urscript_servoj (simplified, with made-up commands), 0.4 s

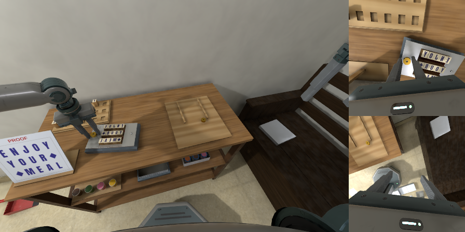R joints 123 81 -90 120 -67 115 -119, 389 -471 333, 0 0 -100, -29 -96 0, 100. L joints 100 64 -114 119 86 -74 -102, 500 363 56, 0 0 -100, 40 -92 0, 34. Torso joints 669. Base. Camera 131 -5 590, 65 -4 -76, -6 -100 0
right: servoj([2.1534, 1.4191, -1.5692, 2.1020, -1.1739, 2.0122, -2.0743])
right: rq_move(55)
left: servoj([1.7396, 1.1142, -1.9887, 2.0799, 1.5064, -1.2995, -1.7745])
left: rq_move(188)
set_torso([0.669])
set_base([0.000, 0.000, 0.0000])

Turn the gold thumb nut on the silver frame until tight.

right: servoj([2.1527, 1.4200, -1.5694, 2.1032, -1.1748, 2.0113, -2.0743])
left: servoj([1.7292, 1.1165, -1.9775, 2.0830, 1.4997, -1.3022, -0.7076])
set_torso([0.670])
set_base([0.000, 0.000, 0.0001])
